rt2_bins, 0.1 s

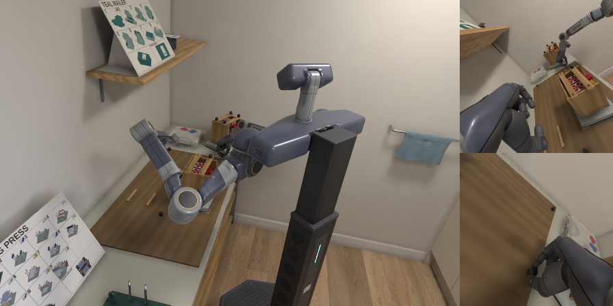R 686 -187 50, 0 0 -100, 77 64 0, 5, tips 15 31 124, 16 59 125, 7 44 64, -10 41 57, -22 41 52. L 402 379 356, 18 -19 -97, -68 68 -26, 19, tips 16 -23 107, 17 -71 107, 6 -43 74, -10 -40 66, -21 -39 60. Base. Camera -642 948 1024, 65 -59 -48, -63 -77 9

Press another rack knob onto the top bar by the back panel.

0 128 128 128 128 128 128 255 128 128 128 128 128 128 128 128 128 128 128 128 128 128 128 128 128 128 128 128 128 204 128 128 128 128 128 128 128 128 128 128 128 128 128 128 128 128 128 128
